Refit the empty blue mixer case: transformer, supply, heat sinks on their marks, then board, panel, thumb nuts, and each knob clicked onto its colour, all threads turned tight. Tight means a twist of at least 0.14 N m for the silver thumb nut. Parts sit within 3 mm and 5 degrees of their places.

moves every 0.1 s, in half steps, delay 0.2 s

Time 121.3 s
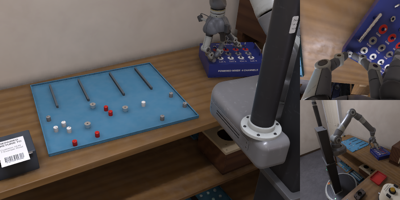C533 R575658589504600503587495549008t500483676i530625656m500514677r470624658e562525513

R498510501499618498500
R499510503500618500500
R499510503500618500500m500501502
R501506502500602500500
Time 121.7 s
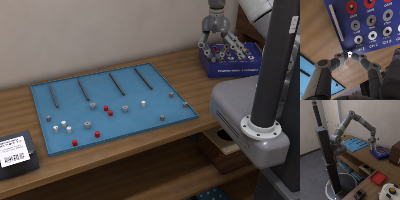C533 R575658589505600498593495463008t500483676i530625656m500514677r470624658e551531513

R498498501500518500500
R497492499500432500500
R500492500500394500500
R500496500501386502500
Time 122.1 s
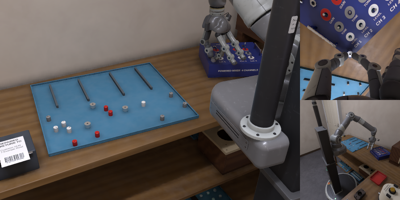C533 R574657589504600497574495433009t500483676i530625656m500515679r470624658e545536513

R499498498501386502500m500499499
R501498497500386500500
R501498497500386500500
R500502500500386500500
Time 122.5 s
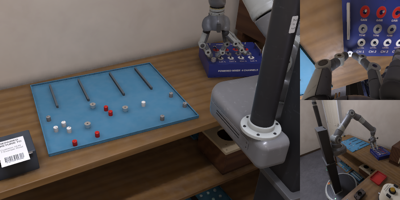C533 R574657589504600501599495514008t500484676i530625656m500515679r470624658e555528512

R502508499500386500500
R502514499500402500500
R500512500500486500500
R497512499498574501500
